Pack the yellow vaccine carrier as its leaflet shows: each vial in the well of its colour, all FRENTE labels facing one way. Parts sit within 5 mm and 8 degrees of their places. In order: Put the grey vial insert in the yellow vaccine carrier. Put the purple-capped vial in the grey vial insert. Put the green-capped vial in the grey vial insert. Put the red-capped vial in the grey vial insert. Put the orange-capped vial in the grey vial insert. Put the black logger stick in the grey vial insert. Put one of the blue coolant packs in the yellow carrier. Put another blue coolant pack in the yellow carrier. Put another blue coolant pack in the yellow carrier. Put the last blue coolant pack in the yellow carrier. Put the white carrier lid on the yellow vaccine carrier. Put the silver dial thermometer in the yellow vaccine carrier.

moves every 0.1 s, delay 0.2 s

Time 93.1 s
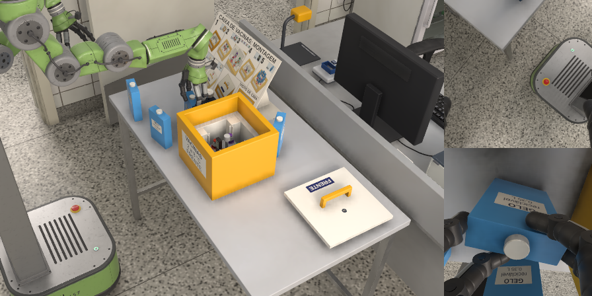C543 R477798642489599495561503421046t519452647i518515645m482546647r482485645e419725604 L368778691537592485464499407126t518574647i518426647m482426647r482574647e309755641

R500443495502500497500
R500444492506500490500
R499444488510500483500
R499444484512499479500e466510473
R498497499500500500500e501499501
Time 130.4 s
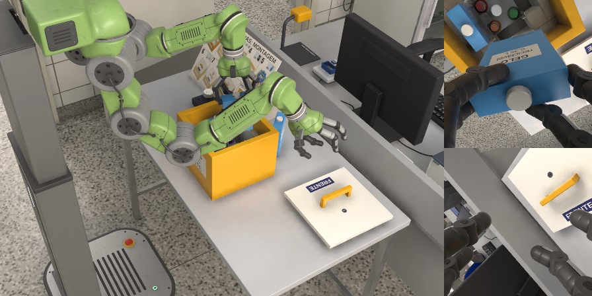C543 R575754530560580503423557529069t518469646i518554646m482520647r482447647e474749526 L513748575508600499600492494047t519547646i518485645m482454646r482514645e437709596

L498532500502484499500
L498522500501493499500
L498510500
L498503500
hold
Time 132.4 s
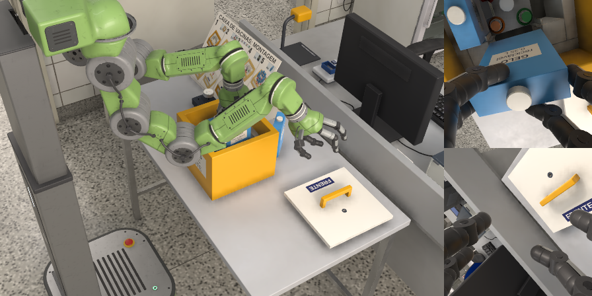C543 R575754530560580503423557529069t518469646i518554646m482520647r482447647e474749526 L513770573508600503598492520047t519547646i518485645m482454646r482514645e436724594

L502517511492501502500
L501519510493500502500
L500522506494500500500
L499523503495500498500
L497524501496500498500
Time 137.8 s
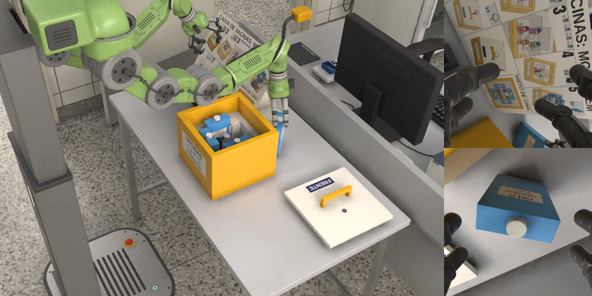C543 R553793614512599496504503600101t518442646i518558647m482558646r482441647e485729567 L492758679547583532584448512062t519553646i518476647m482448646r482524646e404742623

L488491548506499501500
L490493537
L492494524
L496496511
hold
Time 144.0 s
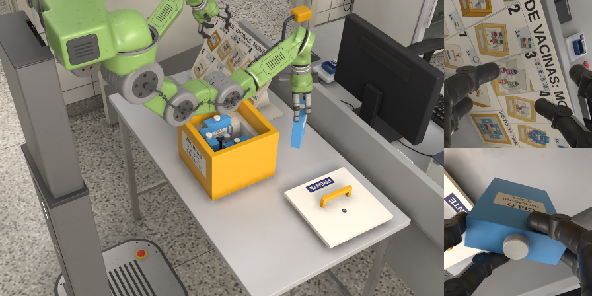C543 R571775596512599497504503600048t519452646i518516645m482545647r482485645e503725550 L503754691543580542586449508062t519553646i518476647m482448646r482524646e425738617

Ri501494498m501482498r501504499 B514446500
Ri501494498m501482498r501504499 B511455500
Ri501494498m501482498r501504499 B509465500
Ri501494498m501482498r501504499 B506478499
Ri501494498m501482498r501504499
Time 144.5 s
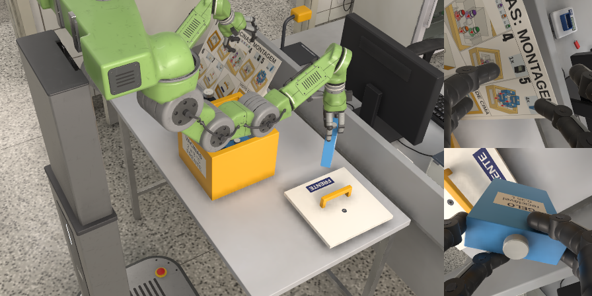C543 R592775574511599497504503600048t519452646i518516645m482545647r482485645e524725529 L525753669543580542586449508062t519553646i518476647m482448646r482524646e446738595

Ri501494498m502482498r501504499
Ri502494499m502482498r501504499
Ri502494499m502482498r501504499
Ri502494498m502482498r501504499
Ri502494498m502482498r501504499
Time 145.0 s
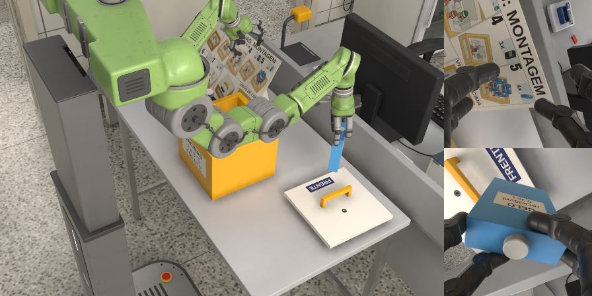C543 R595775571512599496504503600048t519452646i518516645m482545647r482485645e528725525 L528754666544580542586449508062t519553646i518476647m482448646r482524646e450738591

Ri502494498m502482498r501504499
Ri502494498m502482498r501504499
Ri502494498m502482498r501504499
Ri502494498m502482498r501504499
Ri502494498m502482498r501504499
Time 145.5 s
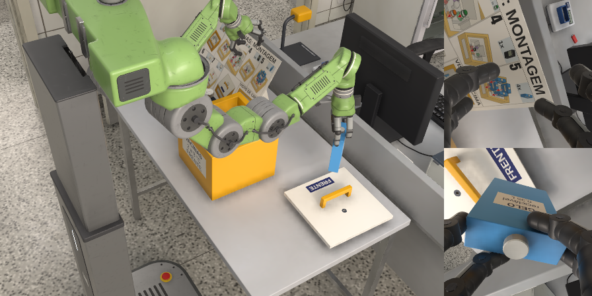C543 R596775570511599497504503600048t519452646i518516646m482545647r482485645e528725525 L529753665544580542586449508062t519553646i518476647m482448646r482524646e450738591

R498493499i502494498m502482498r501504499
R497485499i502494498m502482498r501504499
R490475502500499500500i502494498m502482498r501504499
R479466506501497500500i502494498m502482498r501504499
R467463511501493501500i502494498m502482498r501504499
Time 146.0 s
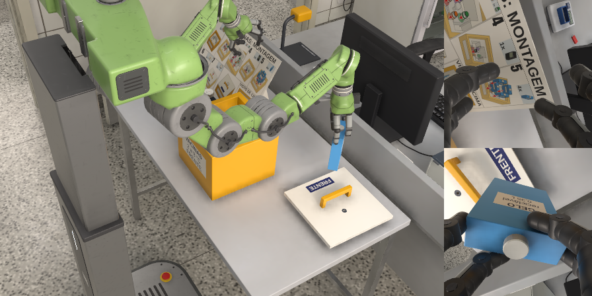C543 R595773571512599497504503600048t519452646i518516646m482545647r482485645e528724525 L528754665544580542586449508062t519553646i518476647m482448646r482524646e450738591

R458464514502489502500i502494498m502482498r501504499
R453470517502485502500i502494498m502482498r501504499
R451474518502484503500i502494498m502482498r501504499
R450476518501483503500i502494498m502482498r501504499
R450477518501483504500i502494498m502482497r501504498
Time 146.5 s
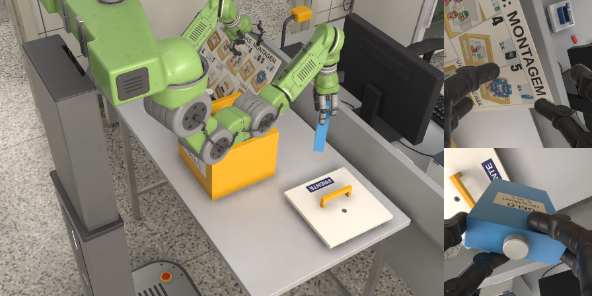C543 R581758576511599500493500600048t519452646i518516646m482545647r482485645e520722526 L528754665544580542586449508062t519553646i518476647m482448646r482524646e450738591

R449478518502483504500i502494498m502482497r501504498
R449478518502483504500i502494498m502482498r501504499
R449478518501483504500i502494498m502482498r501504499
R449478518501483504500i502494498m502482498r501504499
R448483518501483504500i502494498m502482498r501504499
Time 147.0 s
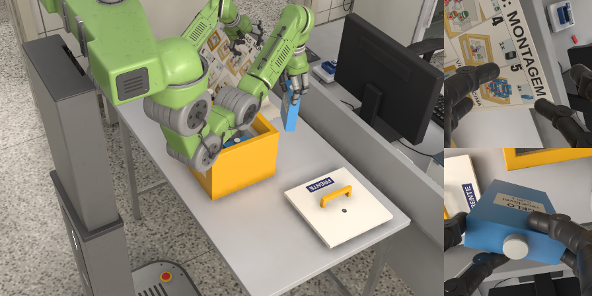C543 R554746587505600507461496592048t519452646i518516646m482545646r482485645e508716527 L528754665544580542586449508062t519553646i518476647m482448646r482524646e450738591

R447489519501483504500i502494498m502482498r501504499
R455507515501484504500i502494498m502482498r501504499
R468528510501487503500i502494498m502482498r501504499
R483545504501491503500i502494498m502482498r501504499
R494549501i502494498m502482498r501504499
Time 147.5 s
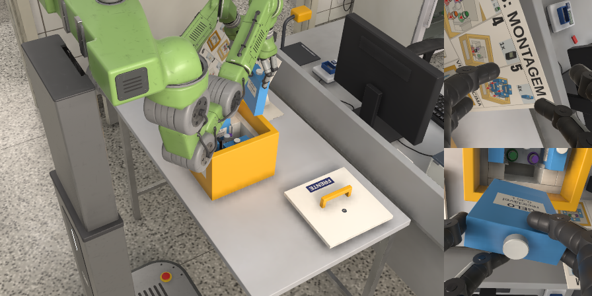C543 R529740598498600509436492577048t519452646i518516645m482545646r482485645e499710529 L528754665544580542586449508062t519553646i518476647m482448646r482524646e450738591

R499542498i502494498m502482498r501504499
R500530498500499500500i502494498m502482498r501504499
R499516498i502494498m502482498r501504499
Ri502494498m502482498r501504499
Ri502494498m502482498r501504499
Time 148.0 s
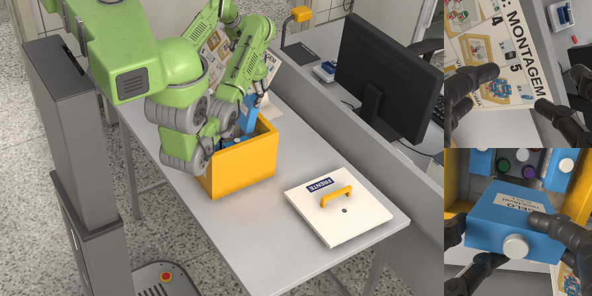C543 R524761599494599509431489571048t519451646i518516645m482545646r482485645e497727528 L528754665544580542586449508062t519553646i518476647m482448646r482524646e450738591

Ri502494498m502482498r501504499
Ri502494498m502482498r501504499
Ri502494498m502482498r501504499
Ri502494498m502482498r501504499
R501498498i502494498m502482498r501504499
Ri502494498m502482498r501504499e497476493
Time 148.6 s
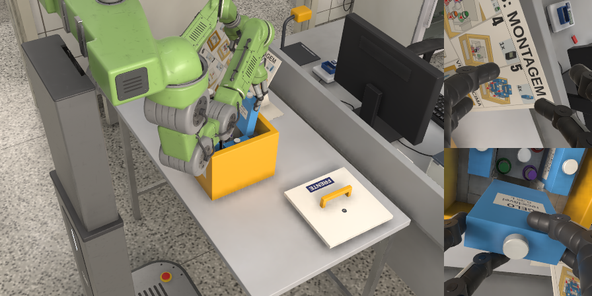C543 R524764599494599509430490571048t519451646i518516645m482545646r482485645e497728528 L528754665544580542586449508062t519553646i518476647m482448646r482524646e450738591

Ri502494498m502482498r501504499
R499498498i502494498m502482498r501504499
Ri502494498m502482498r501504499
R499499498i502494498m502482498r501504499
R500499498501499500500i502494498m502482498r501504499
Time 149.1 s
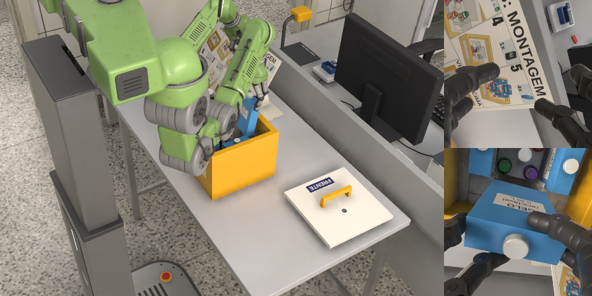C543 R525764599494599509430490571048t519451646i518516645m482545646r482485645e497728528 L528754665544580542586449508062t519553646i518476647m482448646r482524646e450738591

R500501498i502494498m502482498r501504499
R500502498501499500500i502494498m502482498r501504499
R499503498i502494498m502482498r501504499
R499503498i502494498m502482498r501504499
R500504498i502494498m502482498r501504499
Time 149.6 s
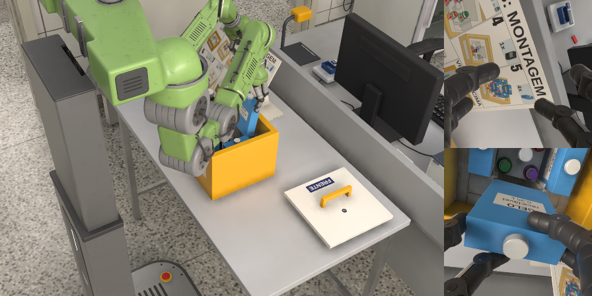C543 R525765599494599510429489570048t519451646i518516645m482545646r482485645e497729527 L528754665544580542586449508062t519553646i518476647m482448646r482524646e450738591

R503503498i502494498m502482498r501504499
R505502497i502494498m502482498r501504499
R503502497i502494498m502482498r501504499
R500503498i502494498m502482498r501504499
R497506499499500498500i502494498m502482498r501504499
